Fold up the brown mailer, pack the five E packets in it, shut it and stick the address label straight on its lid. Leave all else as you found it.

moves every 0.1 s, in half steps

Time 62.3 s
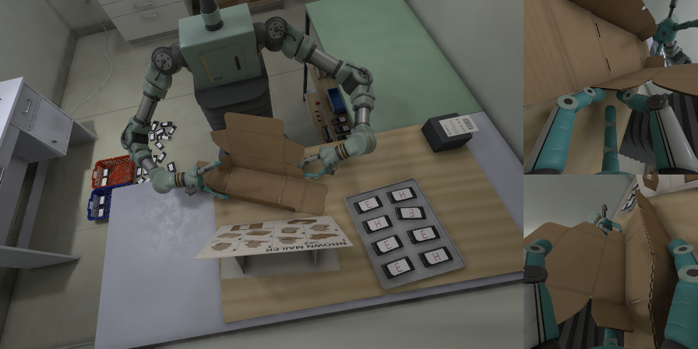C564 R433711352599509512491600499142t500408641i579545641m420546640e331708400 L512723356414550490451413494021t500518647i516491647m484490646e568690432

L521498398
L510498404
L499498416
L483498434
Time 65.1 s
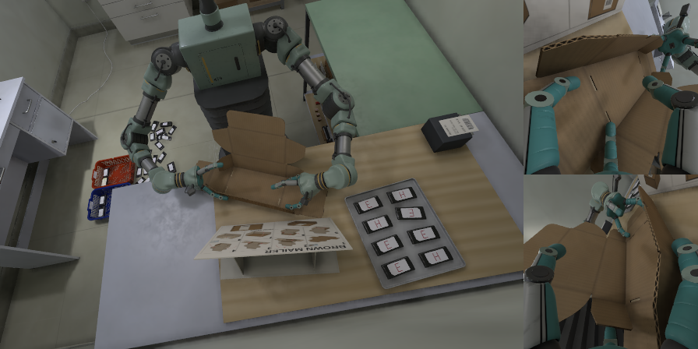C564 R433711352599509512491600499142t500423647i582547639m420546640e331707400 L490723334417556504444417502106t500562647i552470647m448470647e545686403

R452482498498502501500t500501500i499500500
R439472498499504506500t500497499 L497510505i503496499m496497499
R448454503499514518500t500498500i489494506m511494506 Li503495499
R472440510501522530500t500511503i473485510m527484510 L497508503500500500500i503494499m495494499
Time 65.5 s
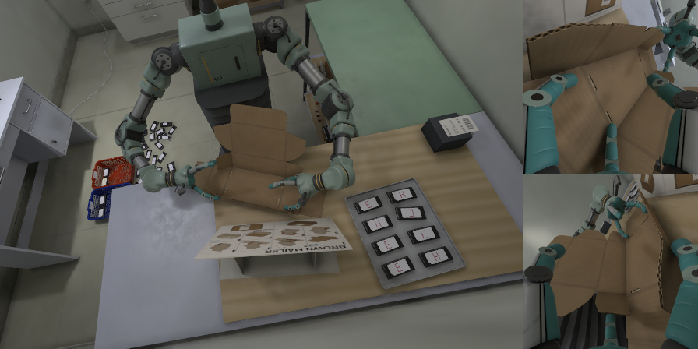C564 R424708351599513509487599499142t500421646i580546640m420546641e324703403 L489723335417556505444417503110t500565647i555471647m446471647e545686402

R504434515500530538500t500521505i465480511m536479510e445402495 Li504493499
R527438517501532540500t500514503i477487506m523487505e462396479 L498508504i504492499m494493499
R548452512503532542500t500511501i484490505m514492504 Li505492500m495493500
R567472503503532542500t500506499 Li505491499m494492499
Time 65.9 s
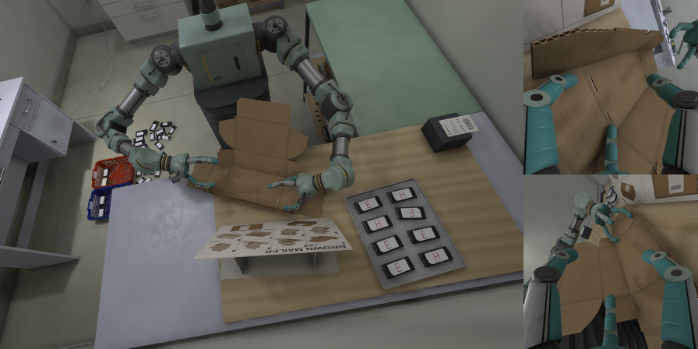C564 R427699353593535493465594504100t500439651i550529650m452528651e317686401 L489723335417556505444417504111t500565647i555470647m445470646e544685402

R583496492504530540500t500509498i491495501m508496500 Li505491499
R594514483507528538500t500486496i511506495m488507495 Li505491499m493492499
R591532479506524533500t500492497i509505495m490506495 Li506490499m492491499
R582544478505520529500t500506498i500500498m500500498
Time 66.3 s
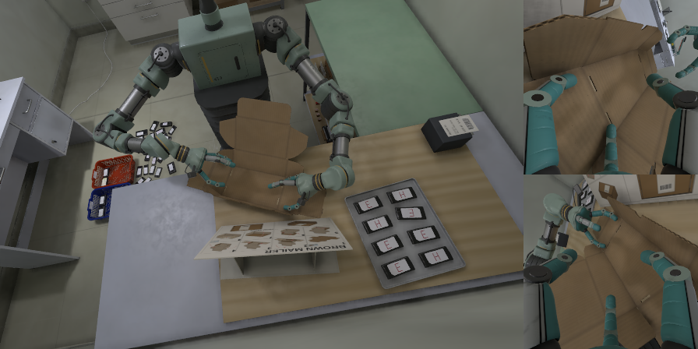C564 R441701351581555481447583514107t500435648i552530649m448530649e328679387 L489723335417556505444417504111t500565647i555470647m445470647e544685402

R567558482505514522500t500502499i505503498m494503498 Li507489498m492490499
R554568485503508516500i502501499m498501499 Lm492490498
R543576486502504512500 L501508507500500500500i508489497m491490498
R536578487502502509500i501501499m499501499 L503502513500502500500i508489497
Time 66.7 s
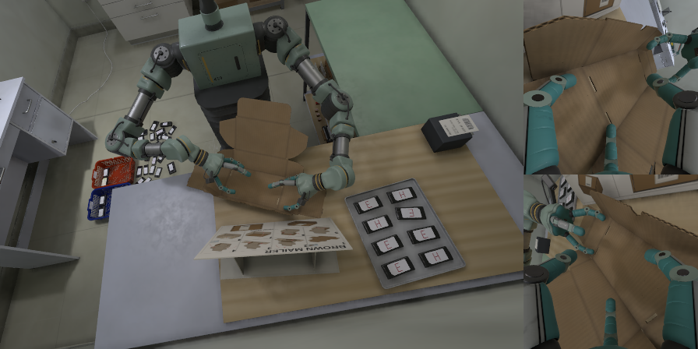C564 R451712347574564478439577519108t500438647i554531647m446531647e340683379 L489723335417556505445417504112t500565647i555469647m445469647e544685402

R528566490502500509500 L505498516502504499500i508489497m490489497
R521548494 L507494518502504499500
R512528498 L507494518
R504512499500498500500 L507496518i501494499
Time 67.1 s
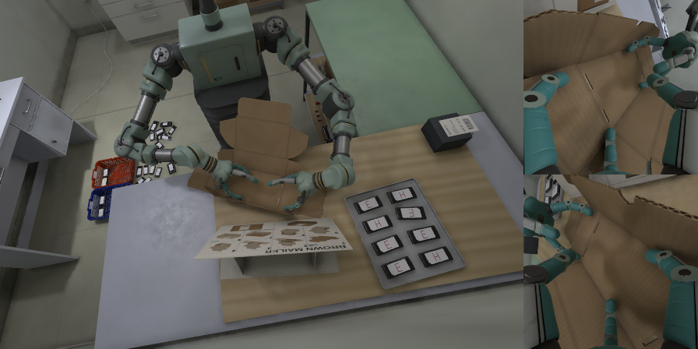C564 R454722345571567478436574520110t500437647i554532647m446532647e345687378 L489722337417556507444417505124t500565647i563462645m438463646e546685403

R501502502500492500500 L506498523500498500500i499496500m498496499
R498498501500486500500 L507500531500494500500i496499501m500498500
R498498504500480500500 L505502542500490500500i495500501m500499500
R499498506500474500500 L504502553500486500500i494502501m501500500
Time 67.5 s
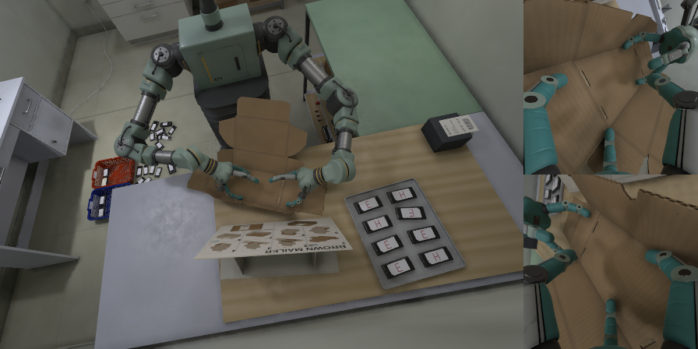C564 R454723345572567483435574515110t500437647i554532647m446532647e345687378 L490721341417556505444417504124t500565647i561461645m440462646e550686408

R500498510500468500500 L503502564501482502500i495503501m501501500
R502496512500462500500 L499500572501478502500i496503501
R503496513500462500500 L498498574501478502500i498504501m499500500
R502494512499464498500 L495498571501478502500m499500500
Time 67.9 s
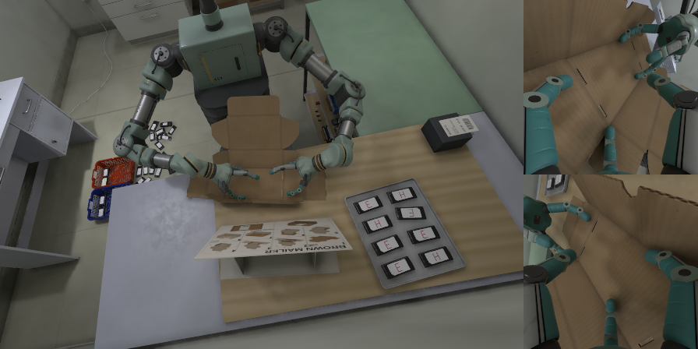C564 R455723347574567498433574502110t500437647i554532647m446532647e346684376 L491722351417556496444417498117t500565647i556465646m442465646e560691421

R500496510499468498500 L495498561500482500500i500502500m499501500
R500498510500474500500 L493496552500484500500m500501500
R501498507500480500500i501500500 L493496539
R501498507500486500500 L494496525500492503500
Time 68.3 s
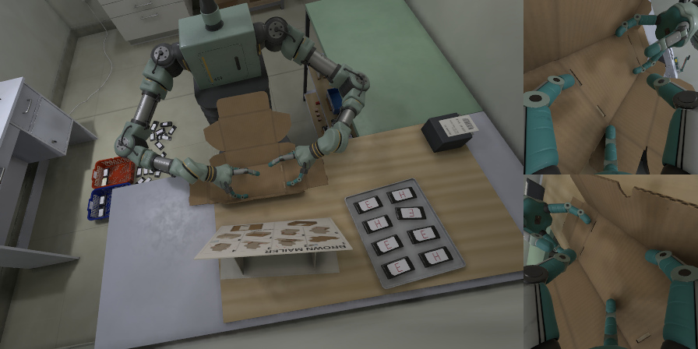C564 R455723349574567510434574491110t500437647i554531647m446532647e348684375 L490722359418556488444417492115t500565647i556467647m443467647e566693431

R501496507 L498492510
R500496510 L501486494
R503498516 L521478491498500510500
R502502522 L549472494495500522500m500501500
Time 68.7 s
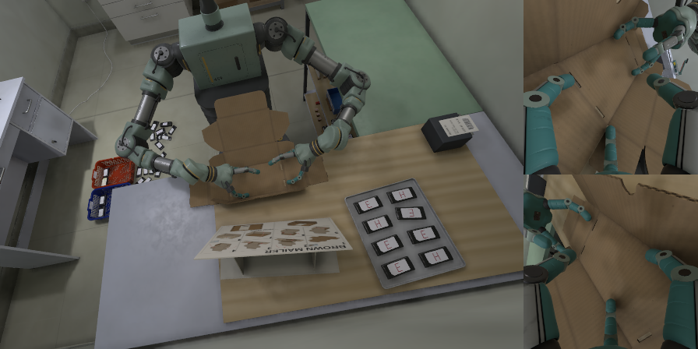C564 R456722350573567512434574489110t500437647i555531647m446532647e349684375 L490720360417555486446416491115t500565647i556467646m443467647e567693432

R502510519 L575472504495500535500
R502518512 L592472513492500545500
R501520507 L589474515492500550500
R500522503 L581476514490500554500
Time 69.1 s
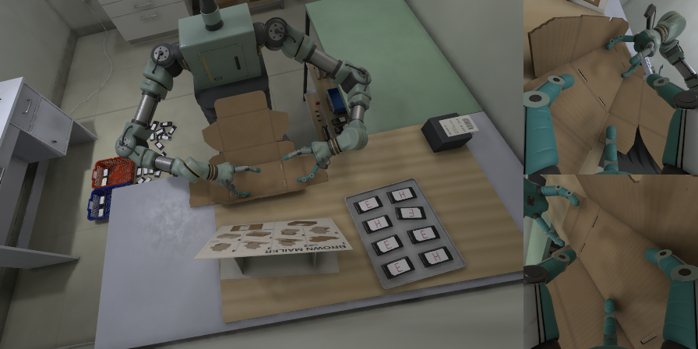C564 R456724352573567512434574489108t500437647i555530647m446529647e348685375 L504715361407534485466406494115t500565647i556467646m443467647e569695439

R501522504i499502500 L559482509490500549500
Ri499504500m499505500 L538490506493500539500
L520494502496500524500
R504516505i500506500m499507500
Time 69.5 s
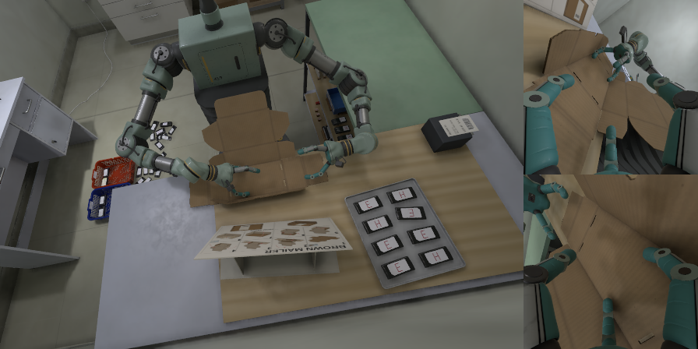C564 R455725352573567512434574489107t500437647i555526646m445525646e348685375 L512713362402510484490401499115t500565647i556467646m443467647e568699441

Ri500507500m499508500
Ri500508501m499509501 L500498503
Ri501509501
Ri501510501m499510501
Ri501511500m499511500
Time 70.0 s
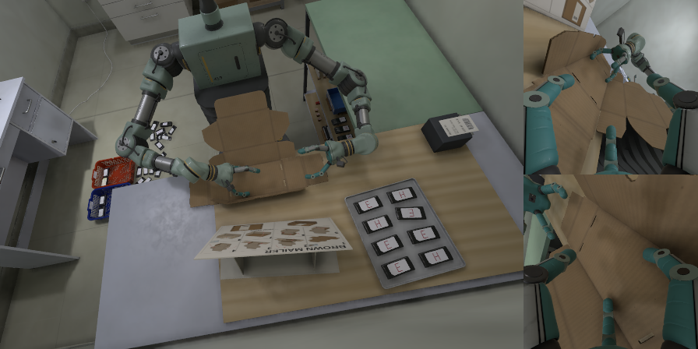C564 R455724352573567511434574489107t500437647i554528647m445526647e349685375 L512712362402509484491400499115t500565647i556467646m443467647e567700442

Ri501511500m499512500
Ri501512500m499512500 L499500498
Ri501512499m499513500
Ri501513499m500514499
Rm500514499
Rm500515499
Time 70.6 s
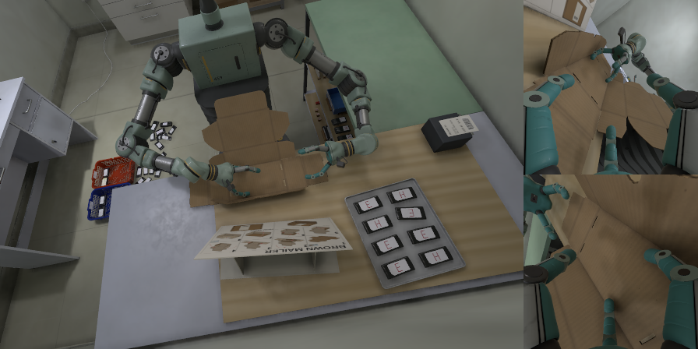C564 R456724352573567511434574488109t500437647i554530647m445529647e349685375 L512713362402509484491400499115t500565647i556467646m443467647e567700441

Ri502513499m500515499
Rm500515499
Rm500516499 Lt500501500i501500500m500499500
Lt500510498i509496499m492495499
Ri502513499m500516499 Lt500526493i523488494m478487494
Rm500516499 Lt500535485i533481486m468481486
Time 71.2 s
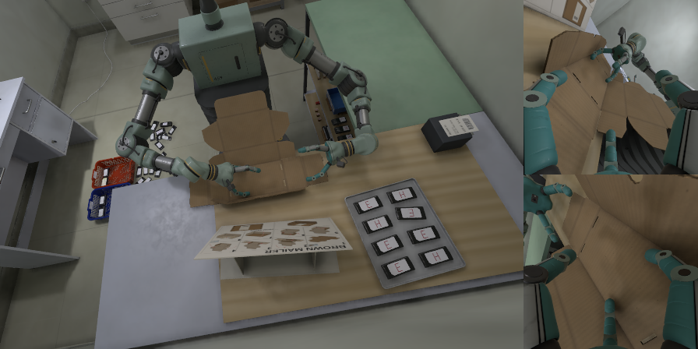C564 R456724352573567512434574489109t500437647i554531647m445530647e349685375 L512713362402509484491400499142t500583643i571459644m429459644e567700441

Rm500517498 Lt500532483i530482483m470483483
Ri502513498
Lt500509493
Rm500517498 Lt500503497m497498497
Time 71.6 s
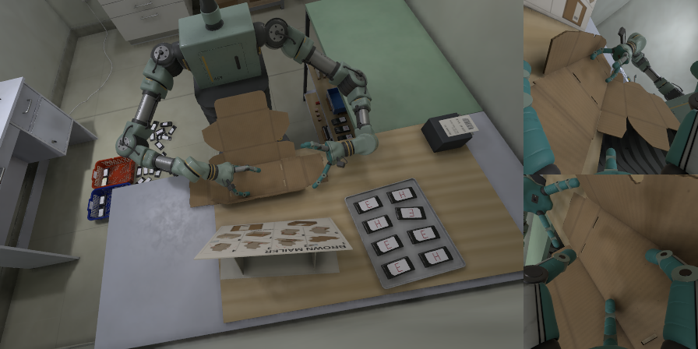C564 R456723352573567512434574489110t500437647i555532646m445531646e349685375 L512713362402509484491400499142t500609628i595445629m405445629e567700441

hold
L497500500
Rm500517499 L494504499
Ri501512499 L490508498500502500500
Rm500518498 L483518495
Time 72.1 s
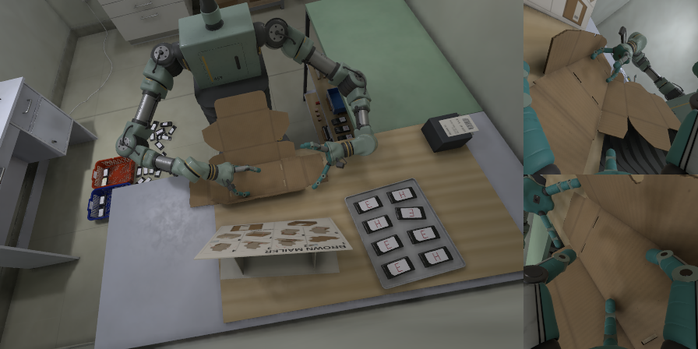C564 R456723352573567512434574489110t500437647i555532646m445531647e349685375 L511714362402509484491400499142t500609627i595445629m405445629e567700441

Rm500518498 L479522493500504500500
L481522495
L481514495
L473506496500502500500
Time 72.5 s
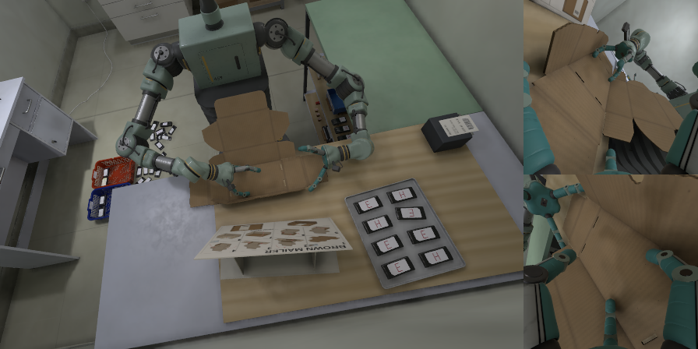C564 R456723352573567512434574489110t500437647i555532646m445531647e349684375 L508717361401509486491400499142t500609627i595445629m405445629e565702439

Rm500518498 L465502495
Ri501512500 L458498495
L457494494
L457490494
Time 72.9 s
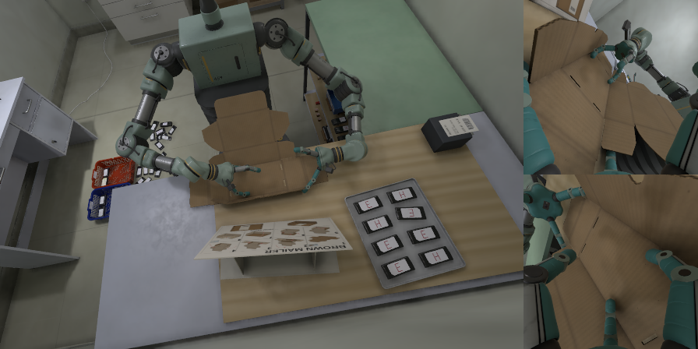C564 R456723352573567512434574489110t500437647i555532647m445531647e349684375 L502717360401509487491400499142t500609627i595445629m405445629e563704438

Rm500518498 L458488493
L458484493
L457482491
Ri501511499m500519498 L457478491
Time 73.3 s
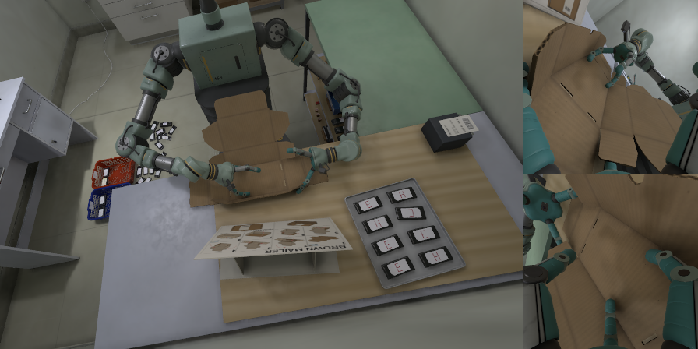C564 R456723352573567511434574489110t500437647i555532647m445531647e349684375 L496715359401509486491400499142t500609627i595444628m405445629e562705436

L454478491i501501500
L455480492
L455482492
L457484494
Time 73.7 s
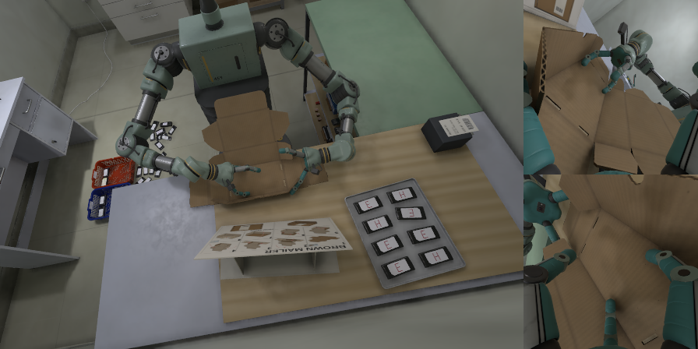C564 R456723352573567512434574489110t500437647i555532647m445531647e349684375 L489713357401509486491400499142t500609627i597445628m404444628e560706435

Ri501511498 L459484494i499501501
L465486492
L472488494m501503502
Ri501510499 Li498501502
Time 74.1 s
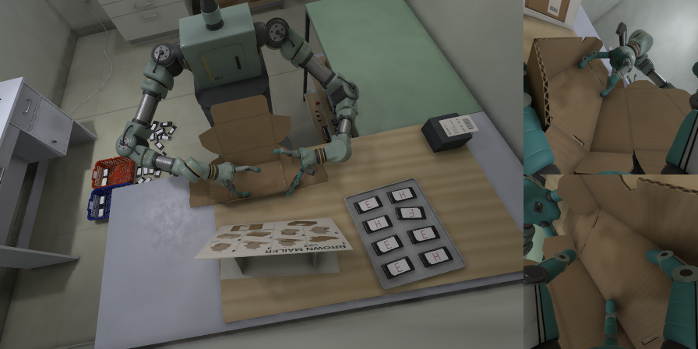C564 R456723352573567512434574489110t500437647i555532646m445532647e349684375 L486711356401510487490400499142t500609627i597444628m403443627e559706433

L484494500i498501502m502504503
Rm500518497
Li497502502m503504503
hold
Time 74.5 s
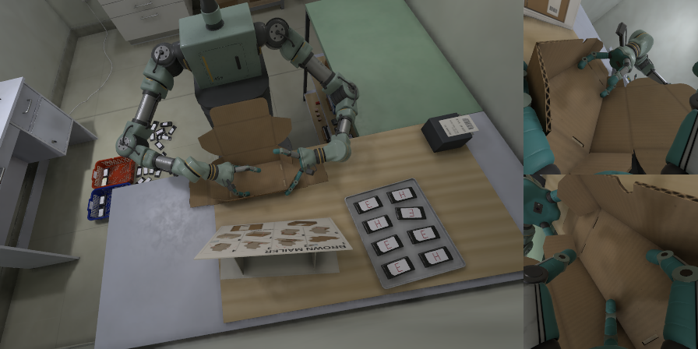C564 R456723352573567512434574489110t500437647i555532646m445532646e349684375 L485711356401510487490400499142t500609627i595445629m405445629e559706433

Li498502502m502503503
Rm500518498
Ri500509500 Lt500498501i499501501m502501501
Lt500490509i499500501m501500501
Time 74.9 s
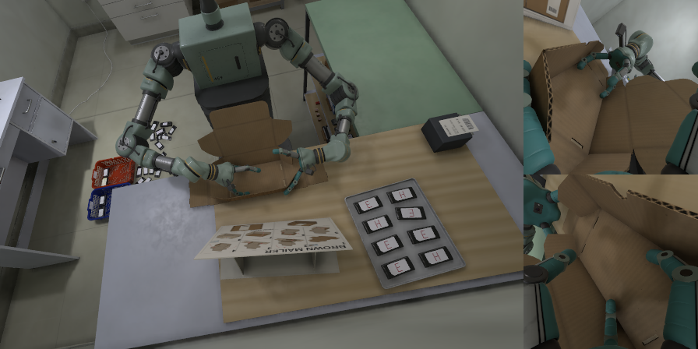C564 R456723352573567512434574489110t500437647i555532646m445532646e349684375 L485711356401509486491400499142t500608628i594446630m405446629e559706433

Lt500488510m501499500
Lt500488509i499500500
Lt500498501i495503505m505503505
Rm500518499 Lt500500499i494504506m507504506
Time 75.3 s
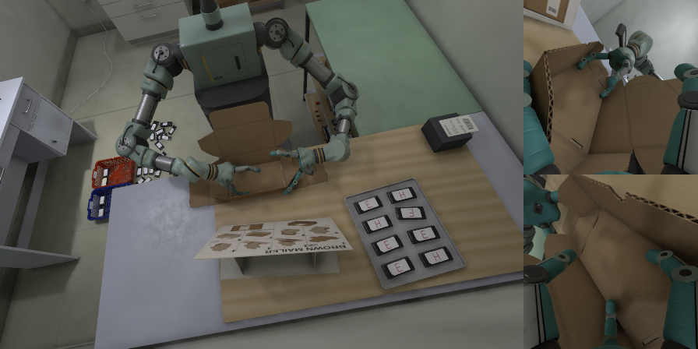C564 R456723352573567512434574489110t500437647i555532646m445532646e349684375 L485711356401509486491400499142t500597637i594446630m405445629e559706433

hold
Ri500508500 Lm506503505
Li495503504
Rm500517498
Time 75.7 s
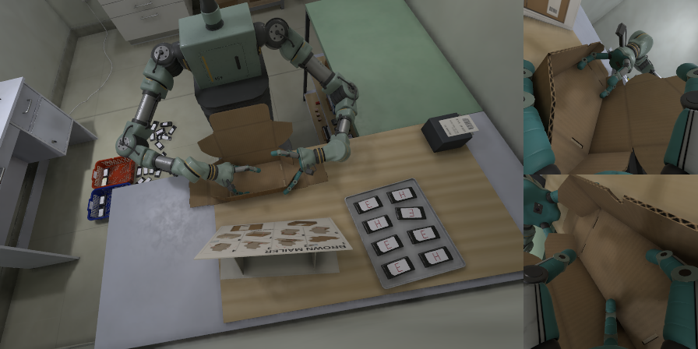C564 R456723352573567512434574489110t500437647i555532647m446532647e349684375 L485711356401509486491400499142t500598636i592447632m407447631e559706433

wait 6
Ri500508500
hold
hold
hold
hold
Rm500517497
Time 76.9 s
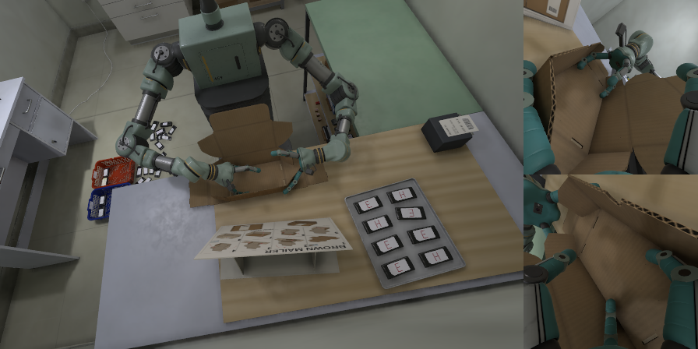C564 R456723352573567512434574489110t500437647i555532647m446532647e349684375 L485711356401509486491400499142t500598636i591447632m407446631e559706433

hold
hold
Ri500507500m500517498
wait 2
Ri500507499
hold
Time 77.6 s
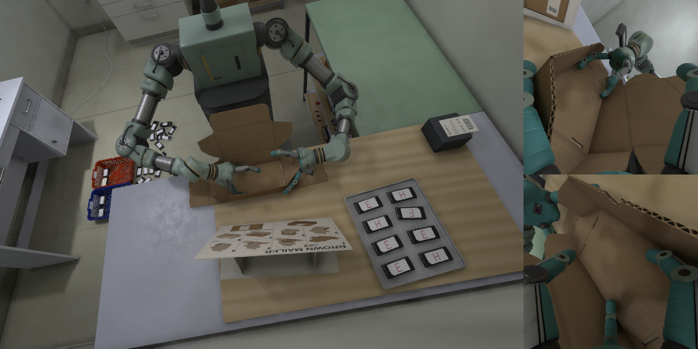C564 R456723352573567511434574489110t500437647i555532647m445532646e349684375 L485711356401509486491400499142t500598636i591447632m407446631e559706433

hold
hold
Rm500517499
Ri500507500
hold
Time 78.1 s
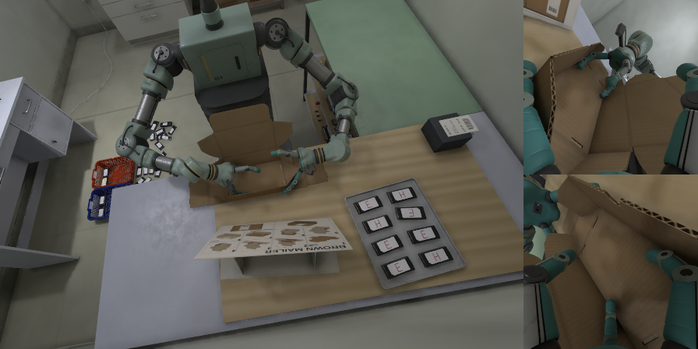C564 R456723352573567512434574490110t500437647i555532646m446532647e349684375 L485711356401509486491400499142t500598636i591447632m407446631e559706433

hold
hold
Ri499507501
hold
hold
hold
Rm499517498
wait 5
Ri499508499
hold
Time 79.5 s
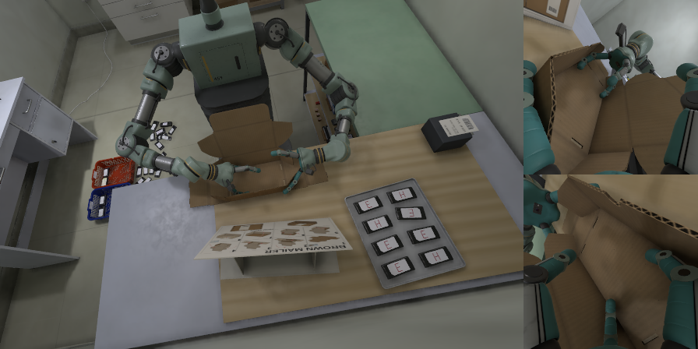C564 R456723352573567512434574490110t500437647i555531647m445531647e349684375 L485711356401509486491400499142t500598636i591447632m407446631e559706433

hold
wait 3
L496498501
Ri499508500
L498498501
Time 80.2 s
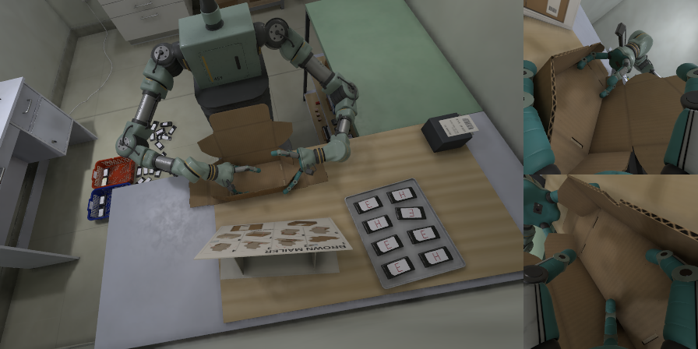C564 R456723352573567512434574490110t500437647i555532646m445531647e349684375 L485711356401509486491400499142t500598636i591448633m407447631e559706433

L500500500
L501500502
L501500502
L501500502
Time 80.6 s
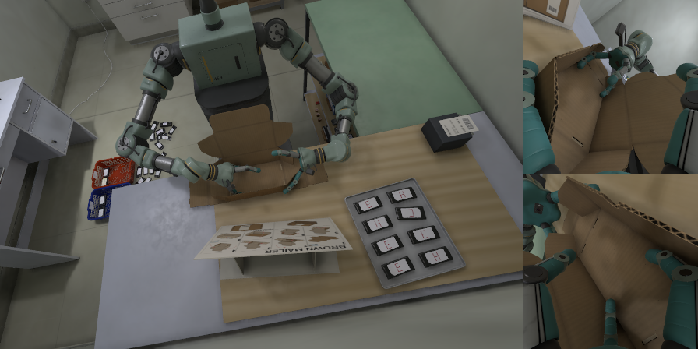C564 R456723352573567512434574490110t500437647i555531646m445531647e349684375 L485711357401509487491400499142t500598636i590449633m409448632e559706433

hold
L500500500t500498501i496502502m504502503
R498516504 Li496502502m504502503
R498504504 Li496501502
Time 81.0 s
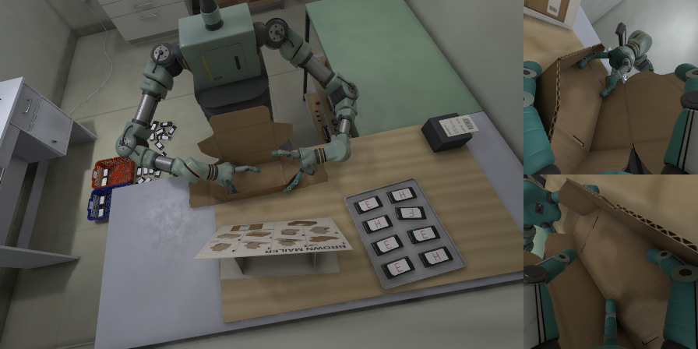C564 R456723352573567512434574490110t500437647i555532646m446532647e349684375 L486711357401509487491400499142t500596636i588450635m410449634e559707433

R497480503499502498500m499517497 Lt500499501
R494450499i498507500e491470495 Lm503501502
R481422492499504493500 Lt500498502i497501502m505501503
R467402488500502490500i501496500m499499500 Li497501502m505501503
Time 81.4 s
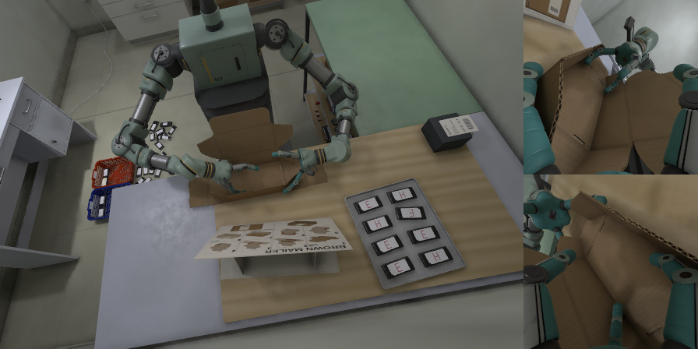C564 R455715351575566511435575491118t500437647i553539646m445548644e347681374 L486712356401509486491400499142t500595638i586451636m412450635e559707433

R453404486502502486500i501493500m500487502 Lt500497502i495502503m506502503
R442412485502500483500m500486502
R429430482502500483500m501489501
R417450482502500483500i500498500m501495501 Lt500498501i495502503m504502503
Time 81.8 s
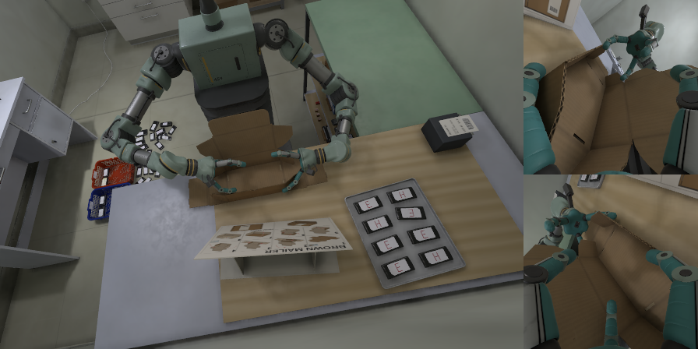C564 R445702348580559511442581492111t500437647i554532646m445533646e339676377 L486712356401509486492400499142t500592639i584452637m415452636e559707433

R405470484502500483500i500499500 Lt500495503i492504504m508504504
R395484487502498483500 Lt500494504i491505505m509504505
R390496488502498483500 Lt500494503i490505505m510505505
R390502488503500485500 Lt500494503i490505505m510504505
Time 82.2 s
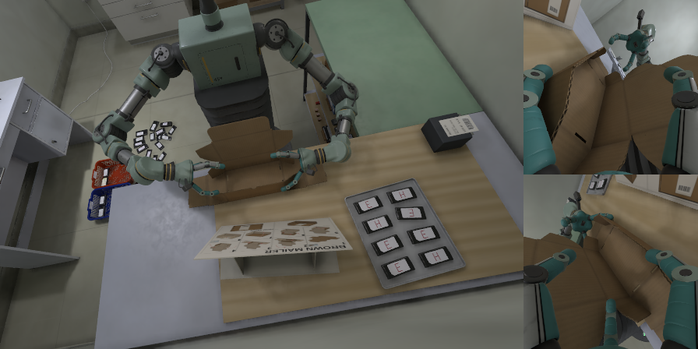C564 R428699345585551512450586492110t500437647i555532646m446532647e328677386 L486712356401509486491400499142t500586643i579456640m421456640e559707433

R397518493503500482500 Lt500494502i489505505m510505505
R406538498503500482500 Lt500494503i489505505m510505505
R431562507503500482500 Lt500494502i489505505m511505505
R459576510502500486500 Lt500512495i506495498m495495498
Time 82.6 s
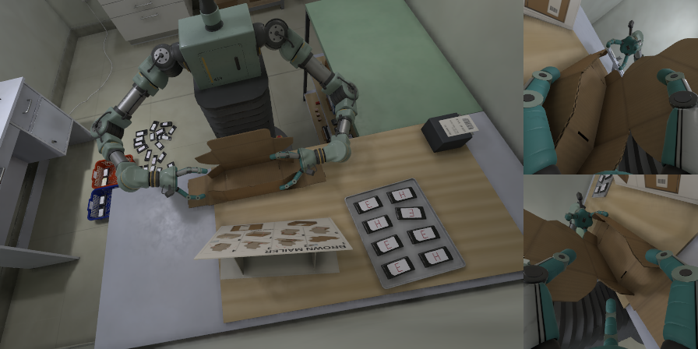C564 R414706345590542513459591494110t500437647i555532646m446532647e320681395 L485712356401509486491400499142t500578646i573459643m426459643e559707433

R483574511501500489500 Li509493497m493493497
R496558508 Li509493496m492493496
R503534507 Li505496497m496496497
R502516506500500497500
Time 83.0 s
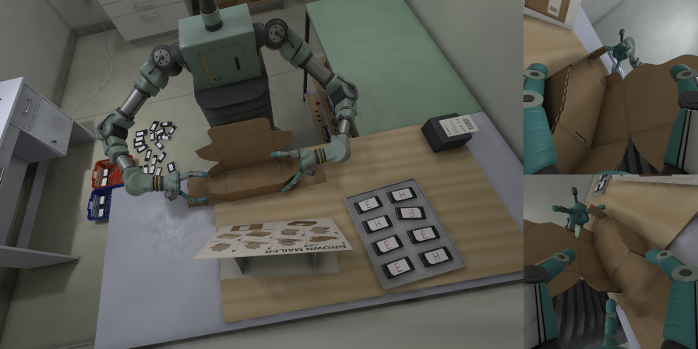C564 R413715346592538513462593495110t500437647i555532646m446532647e320687398 L485712356401509486491400499142t500593640i584451639m417452639e559707433

Li500500499m500499500
Li499501500
Li498501500m502501501
Li497501501
R504496502t500494500i505503500m494503500 Li497501502m503502502
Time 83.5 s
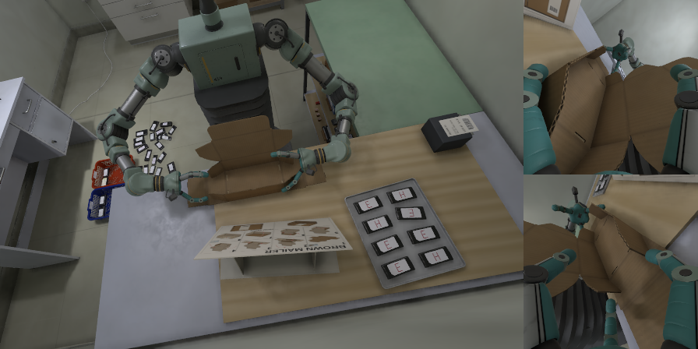C564 R413716346592537513463593495110t500437647i555532646m445532647e320688398 L485712356401509486491400499142t500593640i582452638m417452638e559707433

R507496502500500503500t500486500i513507500m487507500 Li497502502m503502502
R515494503499500506500t500487500 Lm504502502
R528492506499500508500t500491500 Li497502502m504502502
R539490507498500510500 Li496502502m504502502
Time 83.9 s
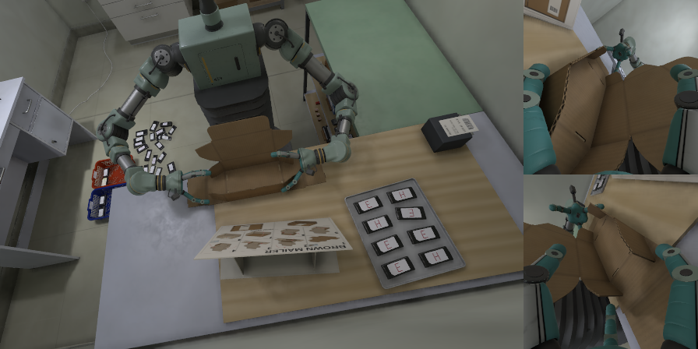C564 R415715346591540513460592495139t500422647i567539646m433539647e321687397 L485712356401509486491400499142t500593640i582453639m419453639e559707433

R546490509497500513500 Lm504502502
R543490509497500513500 Li496501502
R535492508499500511500 Lm504502502
R523494507 Li497501502m504501502
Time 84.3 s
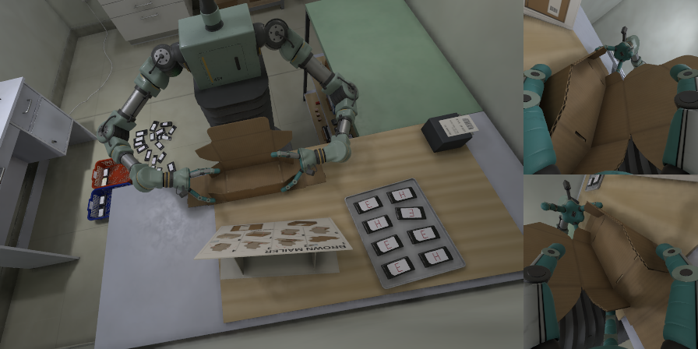C564 R422714347588546513454589494140t500422647i568539646m433539647e323686393 L486712356401509486491400499142t500593640i581454640m420454640e559707433

R514496504
Li496501502m504501502
hold
Lm503501502
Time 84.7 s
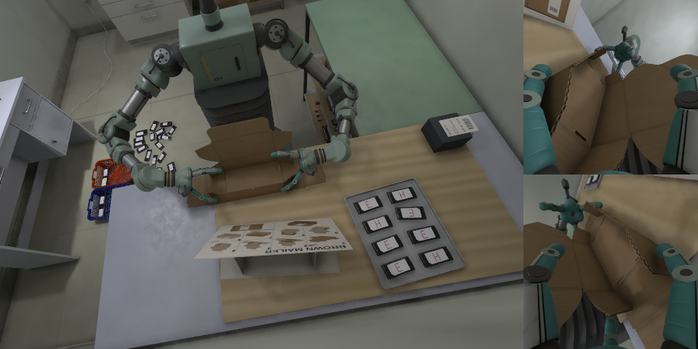C564 R423714348587547513454588494140t500422647i568539646m433539647e324686392 L485712356401509486491400499142t500593640i580454640m420454640e559707433

Li496500502m503501503
Rt500502500i498499500m501499500
R500498503t500511500i490495500m508495500
R500500503498500501500t500512500i489494500m510494500
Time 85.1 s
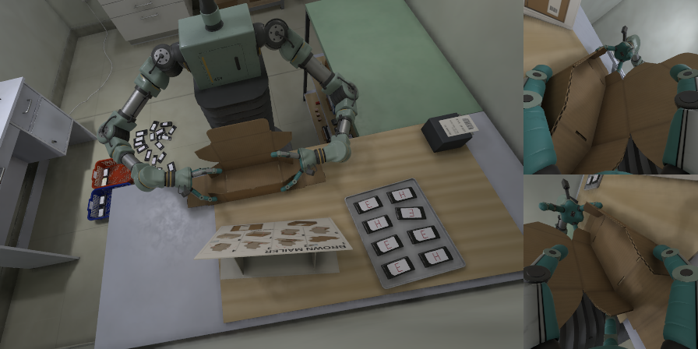C564 R423714348587547513454588494128t500428647i562536647m437536647e324686392 L485712356401509486491400499142t500593640i579454641m420454641e559707433

Rt500510500i489494500m510495500 Li497500502
R501500502t500506500i502501500m499501500
R503500503500500503500t500504500 Li498500501m504501501
R503502503t500504499
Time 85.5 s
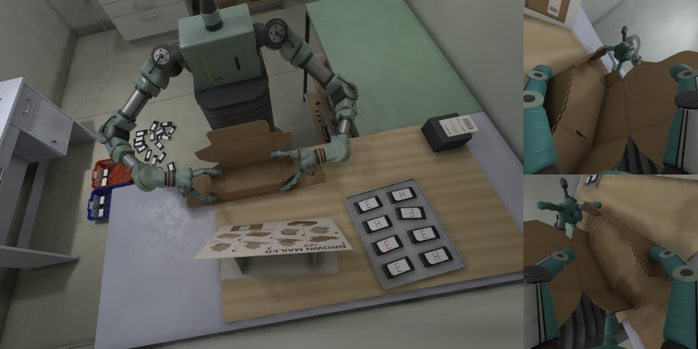C564 R423715348587548512453588493120t500437647i561535647m438536647e324686392 L485712356401509486491400499142t500593640i579454641m421454641e559707433

Rt500506500i502501500
R501502502t500507500 Li498501501
Rt500507500 Lm502501500
R503502503500500503500t500504500
